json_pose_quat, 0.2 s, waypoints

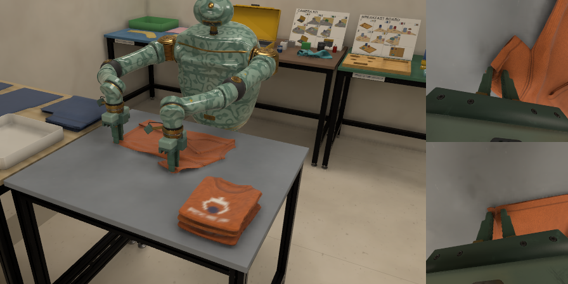R 623 -174 14, 0 1 -100, -100 -1 0, 17. L 703 120 15, 0 0 -100, -100 -1 0, 19. Base. Camera 1673 699 686, -81 -36 -45, -42 91 3
{"right": {"position": [0.623, -0.174, 0.014], "rotation": [0.000, -0.710, 0.704, 0.004], "gripper": 0.017}, "left": {"position": [0.703, 0.120, 0.015], "rotation": [0.001, -0.710, 0.704, 0.001], "gripper": 0.019}, "base": [0.000, 0.000, 0.000]}

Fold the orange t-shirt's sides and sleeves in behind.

{"right": {"position": [0.623, -0.174, 0.011], "rotation": [0.000, -0.710, 0.704, 0.005], "gripper": 0.015}, "left": {"position": [0.703, 0.120, 0.011], "rotation": [0.001, -0.710, 0.704, 0.003], "gripper": 0.018}}
